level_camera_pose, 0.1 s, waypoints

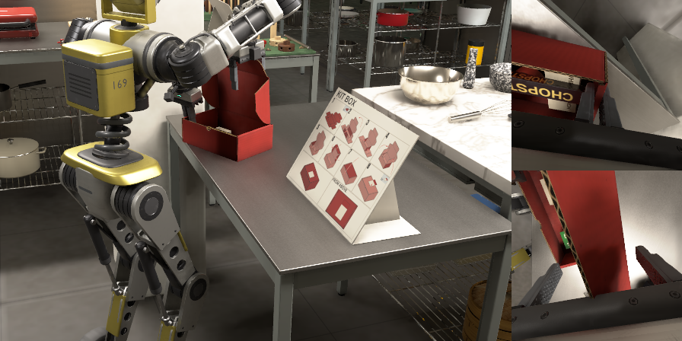R -11 557 2023, 6 100 7, 68 -9 73, 110. L -200 718 2089, 15 97 17, -74 0 67, 9. Base. Camera 1583, 1 39 92, 100 -2 0
R497639756506600507568491573110 L450679772515597517426500567009 B500500500

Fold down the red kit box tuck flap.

R497643756510599512567485573110 L450681772515598516426500567000
